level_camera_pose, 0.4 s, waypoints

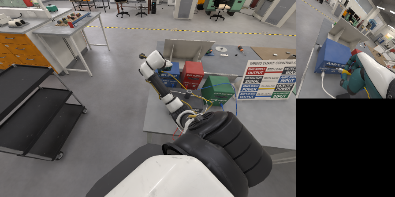R 100 469 588, 9 99 14, 54 -17 82, 2, tips 19 34 107, 20 56 109, 7 45 63, -10 43 55, -22 42 51. Base. Head -38 52. Camera 1536, 0 79 61, 100 0 0
R525617397509599514554483582002t500500500i500500500m500500500r500500500l500500500 B500500500 E500500

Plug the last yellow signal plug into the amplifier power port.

R528632398507597522585483549000t501507496i501492496l501499500
